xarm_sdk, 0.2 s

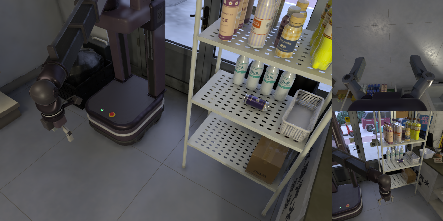R 787 486 232, 0 0 -100, 0 100 0, 70. Camera 1052 1093 912, -59 -39 -71, -56 83 0
arm.set_servo_cartesian([786.9, 485.7, 231.6, -180.0, 0.0, -180.0])
arm.set_gripper_position(848)

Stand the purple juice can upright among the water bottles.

pass
